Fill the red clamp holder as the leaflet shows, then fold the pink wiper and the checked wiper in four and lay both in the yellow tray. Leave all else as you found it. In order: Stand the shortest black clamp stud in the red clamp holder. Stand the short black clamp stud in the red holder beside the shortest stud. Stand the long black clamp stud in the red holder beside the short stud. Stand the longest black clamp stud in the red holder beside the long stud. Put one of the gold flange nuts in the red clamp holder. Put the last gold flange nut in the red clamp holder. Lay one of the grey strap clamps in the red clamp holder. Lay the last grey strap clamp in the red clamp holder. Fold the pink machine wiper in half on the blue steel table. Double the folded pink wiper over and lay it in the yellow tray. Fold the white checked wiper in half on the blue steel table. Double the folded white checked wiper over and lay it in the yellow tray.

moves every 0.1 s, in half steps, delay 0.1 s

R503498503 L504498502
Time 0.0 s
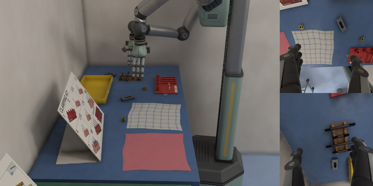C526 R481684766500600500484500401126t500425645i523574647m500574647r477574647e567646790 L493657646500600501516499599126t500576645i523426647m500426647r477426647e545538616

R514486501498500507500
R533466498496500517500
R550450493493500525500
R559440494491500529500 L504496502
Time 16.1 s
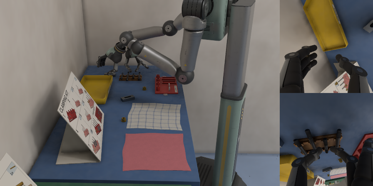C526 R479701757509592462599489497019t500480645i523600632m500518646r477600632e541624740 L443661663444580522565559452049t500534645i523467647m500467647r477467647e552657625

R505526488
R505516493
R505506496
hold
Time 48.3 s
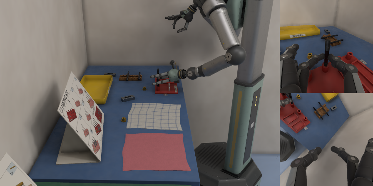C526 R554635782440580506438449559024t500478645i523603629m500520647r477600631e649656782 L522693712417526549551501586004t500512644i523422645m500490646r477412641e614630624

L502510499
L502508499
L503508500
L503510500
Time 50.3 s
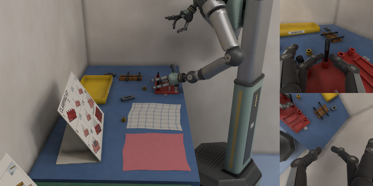C526 R554635782440580506438449559024t500478645i523603629m500520647r477600631e649656782 L522699712417526549551501586017t500518645i523417643m500483647r477410639e614633626

Lt500502500i500487492r500491493
L502498499i500490493r500494495
Li500492493m500498500
Lr500498498
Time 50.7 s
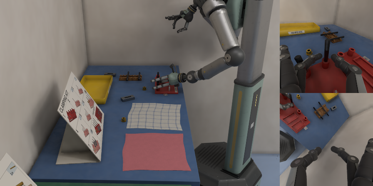C526 R554635782440580506438449559024t500478645i523603629m500520647r477600631e649656782 L522699712417526549551501586023t500522645i523401633m500481646r477399631e614633626

hold
L503498497m500497501r500499499
L509494495
L521484487i500496496
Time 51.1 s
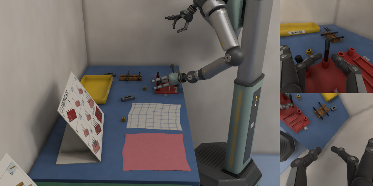C526 R554635782440580506438449559024t500478645i523603629m500520647r477600631e649656782 L522699711417526549551501586023t500522645i523402634m500481646r477398630e614632626

L525478486494500500500i500495495m500499500
L506484498479502494500t500496499i500496496m500507498r500501501e493486483
L478492517465504488500t500499500i500495495m500501500r500499500e471504491
L454498535453508483500t500498499m500502499e453524507
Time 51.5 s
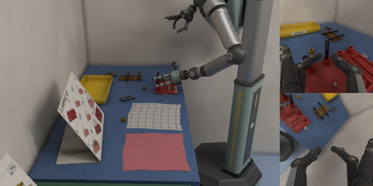C526 R554635782440580506438449559024t500478645i523603629m500520647r477600631e649656782 L524696710418534546552509585021t500521645i523402634m500482646r477398630e615629623

L444500549448514479500t500495499i500497497m500507498r500502501
L451490559446520478500t500499500i500498498m500500501r500501500
L460484567448524477500t500500501m500499501r500498498
L464492568452526476500i500497498r500496496
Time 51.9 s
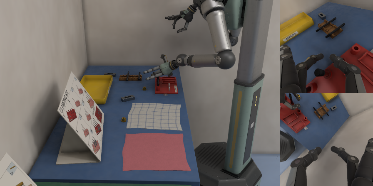C526 R554635782440580506437449559024t500478645i523603629m500520647r477600631e649655782 L513696721430562536564531571016t500518644i523404635m500484646r477402633e603637627

L463504570452526476500r500496496
L456514568449524475500i500496497r500496496
L453516571446524475500i500495496r500496496
L456510565446522475500r500496496
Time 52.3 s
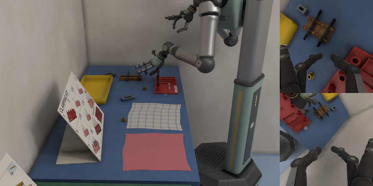C526 R554635782440580506438449559024t500478645i523603629m500520647r477600631e649655782 L504698737449584520581539543019t500519645i523400632m500482647r477401633e582649645

L460502561446520475500
L469498559445520476500
L475494554446518478500
L477484547449516481500r500496496
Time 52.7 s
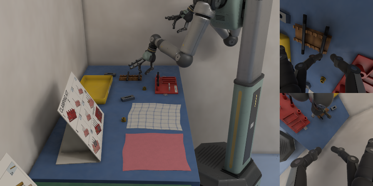C526 R554635782440580506438449559024t500478645i523603629m500520647r477600631e649655782 L496700749466593489593535514019t500519645i523398629m500482647r477402633e557651671

L483480539457514484500
L492486521476506491500
L500494506493502498500
Lr500496496
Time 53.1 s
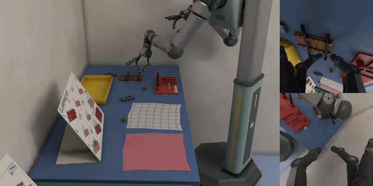C526 R554635782440580506438449559024t500478645i523603629m500520647r477600631e649655782 L492697756473591467596527498019t500519645i523397629m500482647r477402633e545645692

hold
hold
hold
L500500500r500496496
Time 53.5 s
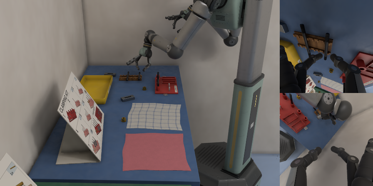C526 R554635782440580506437449559024t500478645i523603629m500520647r477600631e649655782 L493697756473591468596528498019t500519645i523397629m500482647r477402633e545645692

hold
hold
L496516490
L490536482r500496496
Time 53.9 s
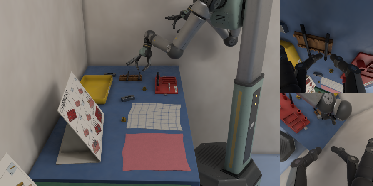C526 R554635782440580506438449559024t500478645i523603629m500520647r477600631e649655782 L492698756473591468596528498019t500519645i523397629m500482647r477402633e545645692

L489542481
L490534485
L495520491500500500500
L499508496r500496496
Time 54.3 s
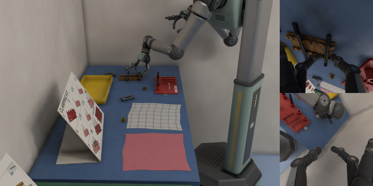C526 R554635782440580506437449559024t500478645i523603629m500520647r477600631e649655782 L490706752473591468596528498019t500519645i523397629m500482647r477403634e546646691

hold
hold
Lt500498500m500502500r500495495
Lt500494500m500505500
Lm500505500
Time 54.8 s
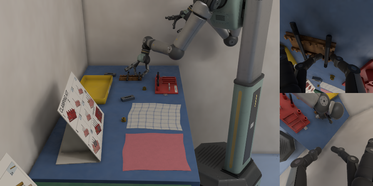C526 R554635782440580506438449559024t500478645i523603629m500520647r477600631e649655782 L489707752473591468596528498018t500519645i523397629m500483647r477403634e546646691

Lt500494500m500505500
Lt500494500m500505500
Lt500494500m500505500
Lt500496498i500501500m500507497
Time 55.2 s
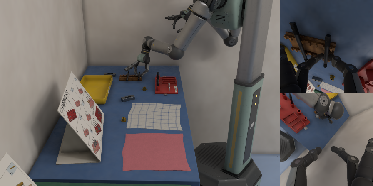C526 R554635782440580506438449559024t500478645i523603629m500520647r477600631e649655782 L489707752473591468596528498008t500513646i523397629m500487647r477402634e546646691

Lt500489494i500503503m500519490r500498498
Lt500482490i500506505m500529483r500501501
Lt500480489i500506505m500530482r500504503
Lt500480489i500507506r500505504
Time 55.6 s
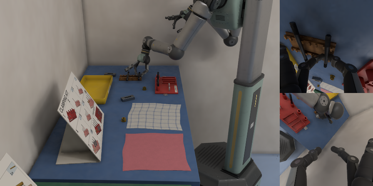C526 R554635782440580506437449559024t500478645i523603629m500520647r477600631e649655782 L489707752473591468596528498004t500512645i523401632m500490646r477404635e546646691

Li500506504r500505504
Li500504503r500505503
Lt500481490r500503502
Li500504503r500503502
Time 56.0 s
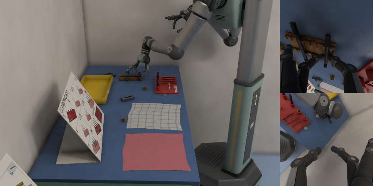C526 R554635782440580506438449559024t500478645i523603629m500520647r477600631e649655782 L489707752473591468596528498004t500511644i523409639m500489646r477410639e546646691

Li500502501r500504503
hold
L504496499r500501500
Lr500498499
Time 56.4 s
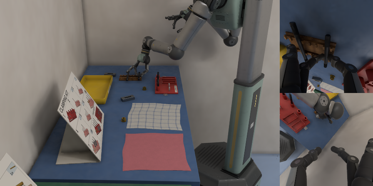C526 R554635782440580506438449559024t500478645i523603629m500520647r477600631e649655782 L489707752473591468596528498004t500511644i523415642m500489646r477414642e547646691

hold
hold
L501472502
L503450503505498503500
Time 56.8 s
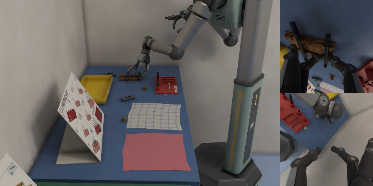C526 R554635782440580506437449559024t500478645i523603629m500520647r477600631e649655782 L490706751473591468596528498004t500511644i523416643m500489646r477413641e547646690

L506454516522494510500
L512472529539492517500
L515482535551488522500
L516488531555486524500
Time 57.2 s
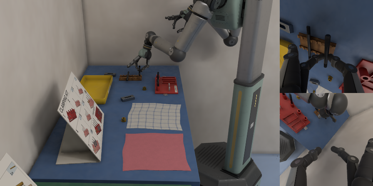C526 R554635782440580506437449559024t500478645i523603629m500520647r477600631e649655782 L491698757466593486593535509004t500511644i523416643m500489646r477413641e548648685

L517492520555486524500
L522492507555484524500
L531494486557482522500e557508410
L539494469557482522500e564498397
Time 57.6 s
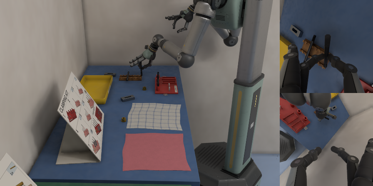C526 R554635782440580506437449559024t500478645i523603629m500520647r477600631e649655782 L494696761450584518583541537004t500511644i523416643m500489646r477413641e559652671

L545486445554480522500
L552476428555476521500
L559468419555474518500
L562458419554474516500
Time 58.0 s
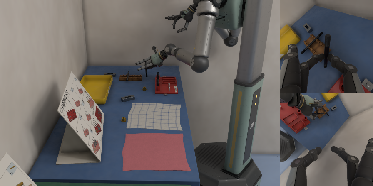C526 R554635782440580506437449559024t500478645i523603629m500520647r477600631e649655782 L504692748433563540569531565004t500511644i523416643m500489646r477413641e574649647

L565452425552474513500e582458420
L564452433549474510500e574458438
L552464447539480508500e559466459
L538480459529486506500
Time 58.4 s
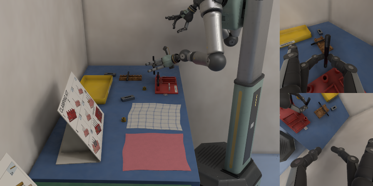C526 R554635782440580506438449559024t500478645i523603629m500520647r477600631e649655782 L517682732421540546553508584004t500511644i523416643m500489646r477413641e592640629

L523508477517492504500
L511530491507496502500
L504524499503498503500
L501508502
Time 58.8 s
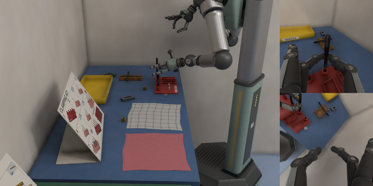C526 R554635782440580506438449559024t500478645i523603629m500520647r477600631e649656782 L521684727418533546549500587004t500511644i523416643m500489646r477413641e599637626

hold
hold
L504498499
L506502498
L507504499497500500500
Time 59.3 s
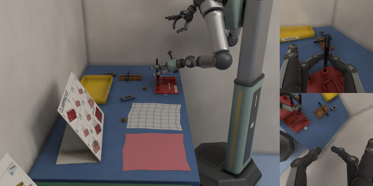C526 R554635782440580506438449559024t500478645i523603629m500520647r477600631e649656782 L521685728417532546548500588004t500511644i523416643m500489646r477413641e599637626

L507506499
L509506498498502501500
L509506498498502501500
L507506496
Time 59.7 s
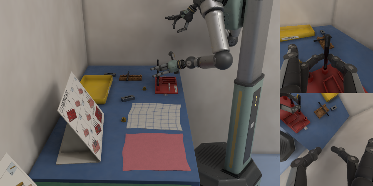C526 R554635782440580506437449559024t500478645i523603629m500520647r477600631e649656782 L522687727417533546549501587004t500511644i523416643m500489646r477413641e600637626

L506506498
L504506499
L503506500
L503506500
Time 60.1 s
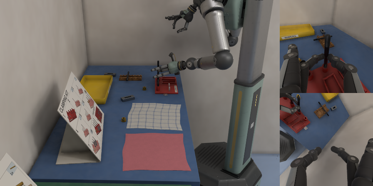C526 R554635782440580506437449559024t500478645i523603629m500520647r477600631e649656782 L523688727418533546549502587004t500511644i523416643m500489646r477413641e600637627

L503506500
L503508500
L503510500
L503510500
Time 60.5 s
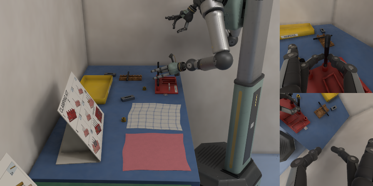C526 R554635782440580506437449559024t500478645i523603629m500520647r477600631e649656782 L523690727417533546549501587004t500511644i523416643m500489646r477413641e600638627

L502508499
L502508499
L503510500
L503510500
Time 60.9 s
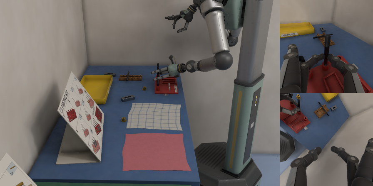C526 R554635782440580506437449559024t500478645i523603629m500520647r477600631e649656782 L523693727417533546549502587004t500511644i523416643m500489646r477413641e600638628

L503508500
L503510500
L503508500
L503504500
